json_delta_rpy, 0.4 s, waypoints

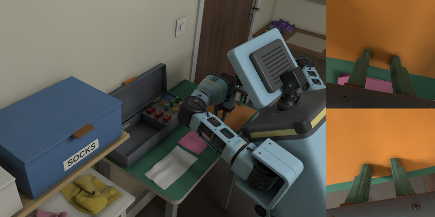R 491 -266 13, 0 0 -100, 99 12 0, 31. L 470 -77 13, 0 0 -100, -99 -11 0, 31. Base. Camera -159 1053 966, 53 -61 -59, -72 -69 6

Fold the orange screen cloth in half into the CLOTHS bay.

{"right": {"position": {"x": 0.0, "y": 0.0, "z": -1.0}, "rotation": {"roll": 0.1, "pitch": -0.1, "yaw": 0.0}, "grip": 0.23}, "left": {"position": {"x": 1.0, "y": 0.0, "z": -2.0}, "grip": 0.24}}
